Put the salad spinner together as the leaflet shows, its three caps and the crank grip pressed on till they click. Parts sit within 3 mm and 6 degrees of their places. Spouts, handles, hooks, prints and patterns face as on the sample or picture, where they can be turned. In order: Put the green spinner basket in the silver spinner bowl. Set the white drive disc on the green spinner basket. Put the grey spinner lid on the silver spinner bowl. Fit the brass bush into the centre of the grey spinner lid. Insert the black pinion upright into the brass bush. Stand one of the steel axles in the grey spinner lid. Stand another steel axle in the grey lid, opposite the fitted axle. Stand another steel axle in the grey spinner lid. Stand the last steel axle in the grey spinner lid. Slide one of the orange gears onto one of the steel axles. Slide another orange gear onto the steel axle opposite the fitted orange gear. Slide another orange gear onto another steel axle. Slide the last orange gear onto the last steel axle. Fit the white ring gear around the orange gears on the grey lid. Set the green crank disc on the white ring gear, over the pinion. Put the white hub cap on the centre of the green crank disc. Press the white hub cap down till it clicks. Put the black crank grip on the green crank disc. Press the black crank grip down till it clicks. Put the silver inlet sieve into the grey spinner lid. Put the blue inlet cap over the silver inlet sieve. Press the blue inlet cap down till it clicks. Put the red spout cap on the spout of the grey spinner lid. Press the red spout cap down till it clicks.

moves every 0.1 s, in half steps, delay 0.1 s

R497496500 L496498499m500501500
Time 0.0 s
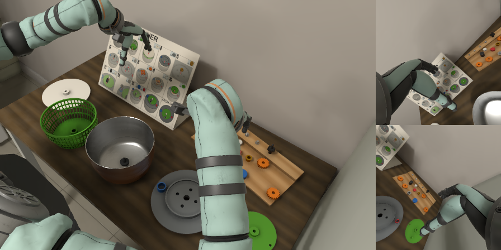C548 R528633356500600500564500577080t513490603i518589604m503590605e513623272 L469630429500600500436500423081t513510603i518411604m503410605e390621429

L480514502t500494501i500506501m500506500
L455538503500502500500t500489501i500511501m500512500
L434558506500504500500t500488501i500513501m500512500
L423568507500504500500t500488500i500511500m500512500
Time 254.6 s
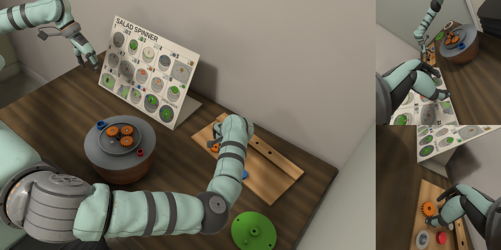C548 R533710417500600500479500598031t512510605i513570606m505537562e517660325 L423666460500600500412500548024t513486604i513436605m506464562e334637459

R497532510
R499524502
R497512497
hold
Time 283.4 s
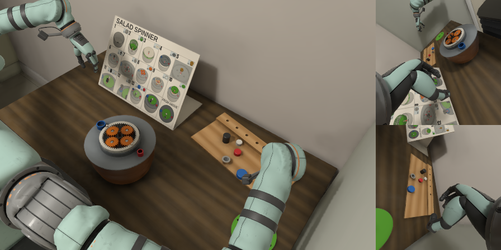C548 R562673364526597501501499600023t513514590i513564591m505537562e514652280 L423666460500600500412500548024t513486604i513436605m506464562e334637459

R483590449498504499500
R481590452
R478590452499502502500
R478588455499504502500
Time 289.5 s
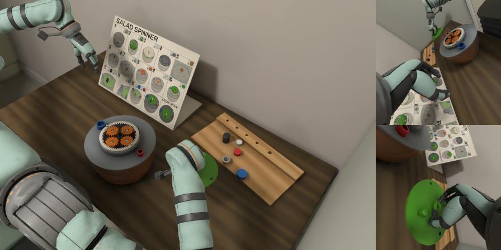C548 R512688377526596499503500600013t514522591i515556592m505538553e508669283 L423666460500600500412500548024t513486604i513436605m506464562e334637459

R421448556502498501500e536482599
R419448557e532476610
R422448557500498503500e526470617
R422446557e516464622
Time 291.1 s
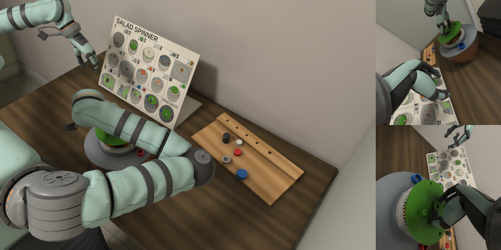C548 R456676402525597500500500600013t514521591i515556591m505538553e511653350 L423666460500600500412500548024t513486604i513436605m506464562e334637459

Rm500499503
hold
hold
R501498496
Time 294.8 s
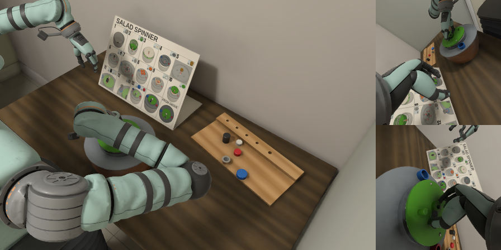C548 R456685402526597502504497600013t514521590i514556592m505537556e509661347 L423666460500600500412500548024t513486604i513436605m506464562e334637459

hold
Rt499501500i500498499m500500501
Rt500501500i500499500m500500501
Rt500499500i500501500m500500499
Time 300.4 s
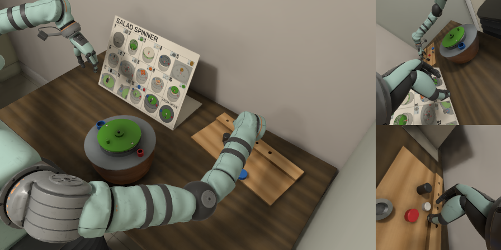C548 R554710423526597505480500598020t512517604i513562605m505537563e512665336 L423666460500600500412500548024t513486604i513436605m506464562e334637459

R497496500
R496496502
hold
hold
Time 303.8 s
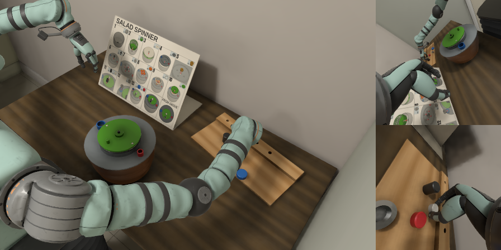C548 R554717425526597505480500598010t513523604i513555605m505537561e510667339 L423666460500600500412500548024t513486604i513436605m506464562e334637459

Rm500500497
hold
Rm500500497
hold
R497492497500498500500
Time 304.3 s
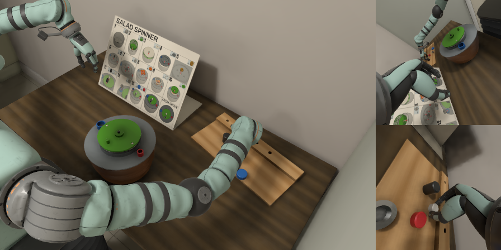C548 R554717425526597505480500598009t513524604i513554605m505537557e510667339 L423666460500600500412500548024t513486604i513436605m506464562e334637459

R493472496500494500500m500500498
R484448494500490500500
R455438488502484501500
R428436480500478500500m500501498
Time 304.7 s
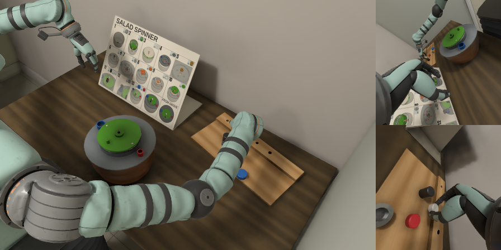C548 R552712424525597506476500597009t513524604i513554605m505537555e511666337 L423666460500600500412500548024t513486604i513436605m506464562e334637459

R415438477500474500500
R412440477500474503500
R413440478499476502500
R413440478499476502500
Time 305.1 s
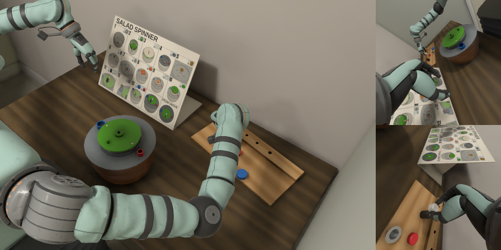C548 R533697420524596512457500590010t513524604i513554605m505538553e514666326 L423666460500600500412500548024t513486604i513436605m506464562e334637459

R412440480500476503500
R410444478500474503500
R409448477499474502500
R406452477499474502500
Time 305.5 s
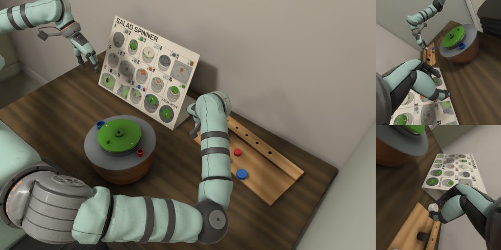C548 R516686416522596516443500582010t513524604i513554605m505538553e517662321 L423666460500600500412500548024t513486604i513436605m506464562e334637459

R403458475500474503500
R400464475500476503500e501494508
R400470475499476502500e498496517
R399474477499474502500
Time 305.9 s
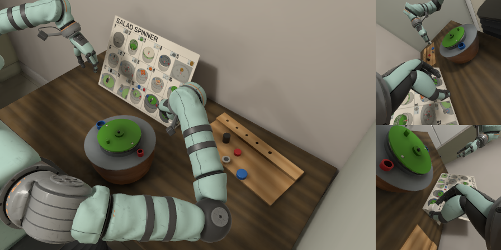C548 R492676410518596520427500569010t513524604i513554605m505538553e518659321 L423666460500600500412500548024t513486604i513436605m506464562e334637459

R397480475500474503500
R397482475500476503500
R397482475499476502500t500509498i502490497
R402484476499476502500
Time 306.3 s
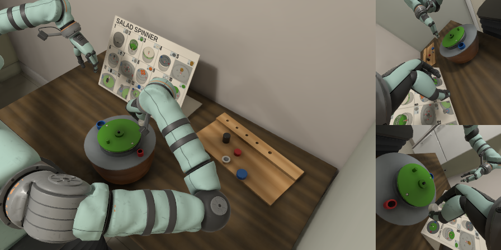C548 R472673406515596522417500556009t513524604i513554605m505538553e518658326 L423666460500600500412500548024t513486604i513436605m506464562e334637459

R422500480500476503500e484516537
R446514486500480503500
R472512492
R491502495500496500500
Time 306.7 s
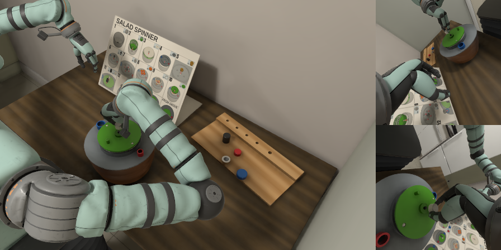C548 R455673402510596524409500540010t512523604i513554605m505538553e516659333 L423666460500600500412500548024t513486604i513436605m506464562e334637459

hold
hold
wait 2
R501498498
hold
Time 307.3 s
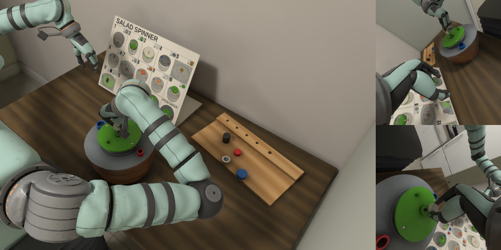C548 R454674402510596524408500540010t512523604i513554605m505538553e515660334 L423666460500600500412500548024t513486604i513436605m506464562e334637459

hold
R498498499
hold
R500498497
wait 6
R500500497
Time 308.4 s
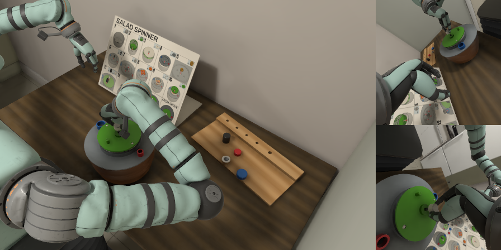C548 R454674402510596524408500540010t512523604i513554605m505538553e515660334 L423666460500600500412500548024t513486604i513436605m506464562e334637459

R498504499
R498506499
R500508497
R500508497
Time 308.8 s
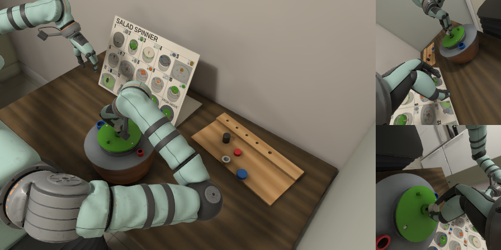C548 R454675402510596524408500540010t512523604i513554605m505538553e515661333 L423666460500600500412500548024t513486604i513436605m506464562e334637459

R498508499t502510498i501491498
R498508499
R500508497
R500506497
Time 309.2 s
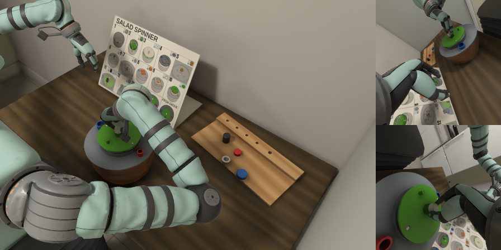C548 R454677402510596524408500540010t513524604i513555605m505538553e514663333 L423666460500600500412500548024t513486604i513436605m506464562e334637459

hold
hold
hold
Rt500505499i500495499
R500496497t499500500i500500501
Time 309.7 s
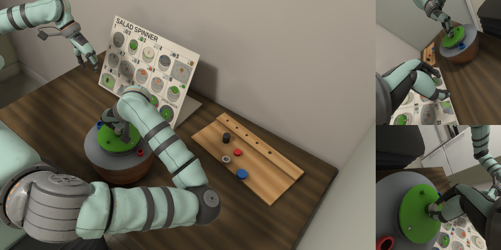C548 R454679402510596524408500540010t513524604i513555605m505538553e514663332 L423666460500600500412500548024t513486604i513436605m506464562e334637459

R500494497t500499500i500501500
Rt500498500i500501500
Rt500498500i500502499
Rt500497500i500503500
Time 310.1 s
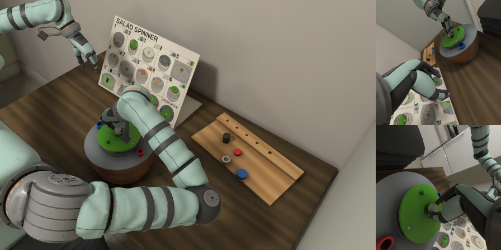C548 R454678402510596524408500540013t513522604i513557606m505538553e514663332 L423666460500600500412500548024t513486604i513436605m506464562e334637459

hold
Rt500498500i500502500m500499504
R498496499499500502500m500498506
R500490500486500507500t500499500m500499507
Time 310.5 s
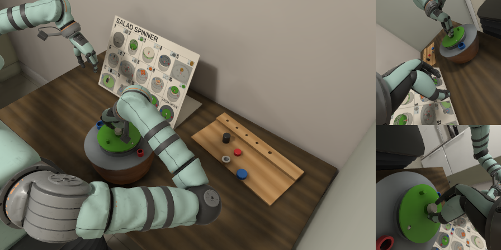C548 R454678402510597524408500540016t513519604i513559606m505537555e514663332 L423666460500600500412500548024t513486604i513436605m506464562e334637459

R502482501474500512500i500501500m500500505
R503480503468500512500m500501504
R502480504471500512500m500500502
R500490500484500507500
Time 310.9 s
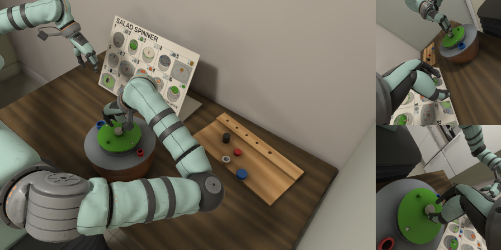C548 R455676402503600508408500540017t513519604i513560605m505536561e515657337 L423666460500600500412500548024t513486604i513436605m506464562e334637459

R498498499m500500501
R500500497
R500498497500500500500
hold
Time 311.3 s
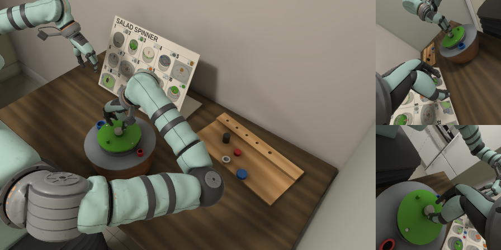C548 R454675402500600500408500540017t513519604i513560605m505536562e515655339 L423666460500600500412500548024t513486604i513436605m506464562e334637459

Rt500503500i500497500
Rt500508500i500491500
R500498497t500505500i500493500
Rt500508498i501492498m500500499
Rt500501500i500497500m499500500
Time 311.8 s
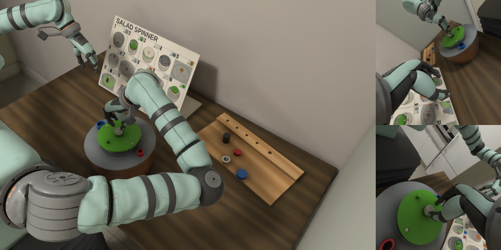C548 R455675403500600500408500540008t513524605i513554606m505536562e515655339 L423666460500600500412500548024t513486604i513436605m506464562e334637459

Rt500502500i500496500
Rt500501501
Rt500503500
Rt500505499i501494499m501500500
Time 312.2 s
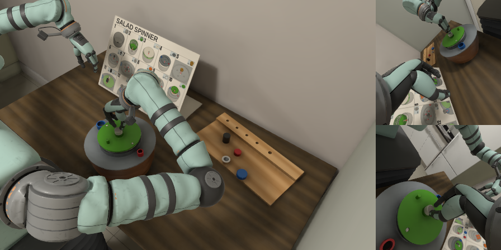C548 R455675402500600500408500540004t513527604i513550605m505536562e515655339 L423666460500600500412500548024t513486604i513436605m506464562e334637459

Rt501515495i503485494m501500498
Rt500502500i500499500m501500500
Rt500497502i499506502m500500501
hold
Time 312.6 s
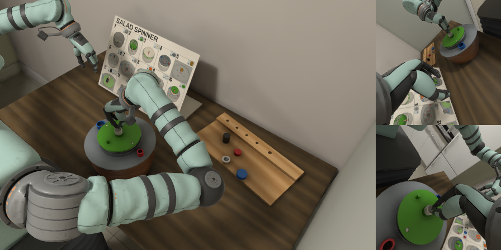C548 R455675402500600500408500540000t513534603i515542603m505536561e515655339 L423666460500600500412500548024t513486604i513436605m506464562e334637459

Rt500498501
hold
hold
R500502497
R500506497
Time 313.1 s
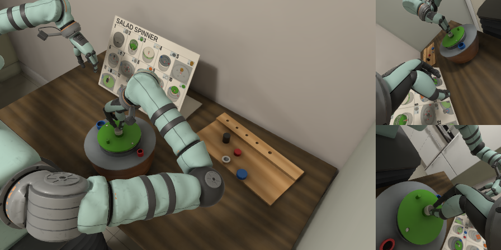C548 R455675402500600500408500540000t513530605i514548606m505536563e515655339 L423666460500600500412500548024t513486604i513436605m506464562e334637459

R500506497
R500508497e494516500
R500510497
R501512498
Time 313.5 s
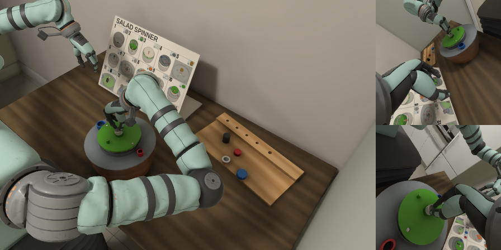C548 R454676402500600500408500540000t513530605i514548606m505536563e515657339 L423666460500600500412500548024t513486604i513436605m506464562e334637459

R501516498
R501520498t500501499i499501500
R503524497
R503528497
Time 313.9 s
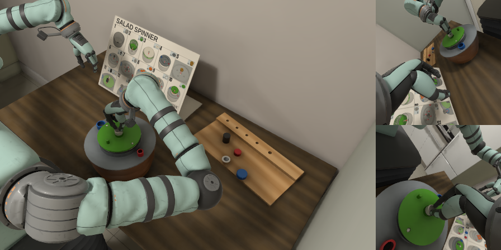C548 R454677402500600501408500540000t512529605i514548605m505536563e515657339 L423666460500600500412500548024t513486604i513436605m506464562e334637459

R504532498i500502501
R504534498t501505499i500497499m500500499
R501498498t501507498i501495498m500500498 L503498500
R503500500500500500500m500500497
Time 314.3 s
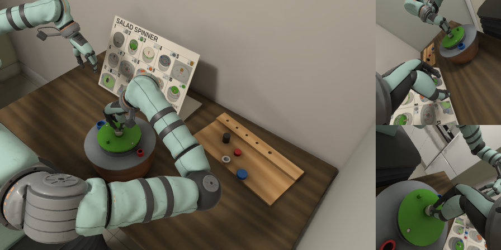C548 R454677402500600501408499540001t512528604i514547605m505536563e515658338 L423666460500600500412500548024t513486604i513436605m506464562e334637459

hold
Rt500504499i500499500m500500498
hold
hold
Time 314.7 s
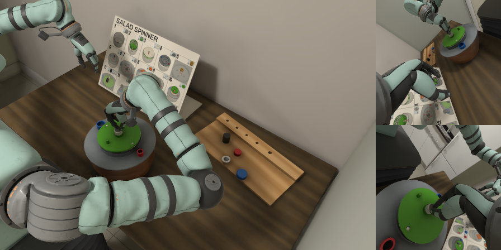C548 R455677403500600501408499540000t513532603i514543603m505537560e515657338 L423666460500600500412500548024t513486604i513436605m506464562e334637459

hold
R506482502500508500500
R516466503500518500500
R540480508500522500500t500498501i500504501
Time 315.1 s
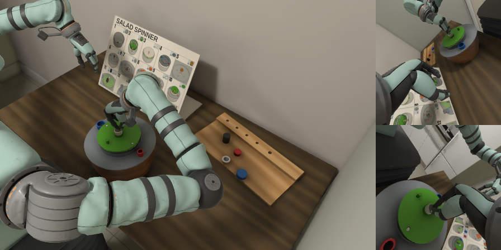C548 R455675403500600501409500542000t513533603i514543604m505537559e515656338 L423666460500600500412500548024t513486604i513436605m506464562e334637459

R565504513500522500500t500488502i499513502m500500502
R566516515500526500500t500483501i499519501m500500503
R562518514500532500500t500485501i499516501m500500502
R562518514500534500500m500500502e501516472
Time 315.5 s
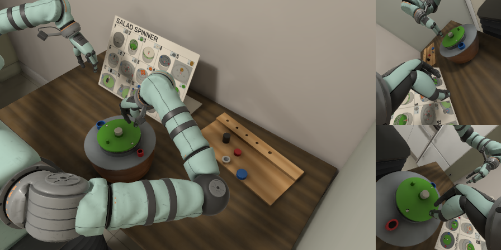C548 R467675406500600500418500558009t513524605i513555605m505537561e518654333 L423666460500600500412500548024t513486604i513436605m506464562e334637459

R565520516501534498500
R569522517501536498500
R574524518501536498500
R577524518501536498500
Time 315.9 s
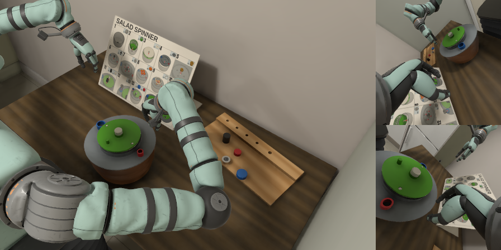C548 R482680410500600500437499577022t513515605i513564606m505536563e518657326 L423666460500600500412500548024t513486604i513436605m506464562e334637459

R577526518500534500500
R575526520500534500500
R575524520501536498500
R575524520500536497500
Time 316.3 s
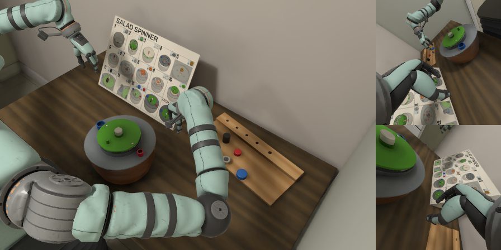C548 R497685414499600500456499590022t513515605i513564606m505537563e518659323 L423666460500600500412500548024t513486604i513436605m506464562e334637459

R575524520500534497500
R575524520501534498500
R575524520501536498500
R575524520501536498500
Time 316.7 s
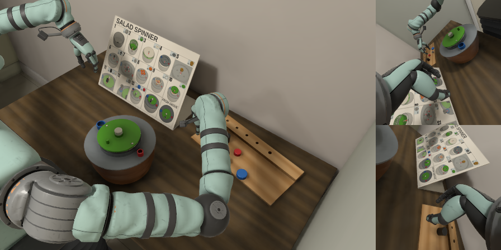C548 R514692419500600500482500598022t513515605i513564606m505537563e517660324 L423666460500600500412500548024t513486604i513436605m506464562e334637459

R575522520501534498500
R575522520501534498500
R571526519500534497500
R552532516500532497500
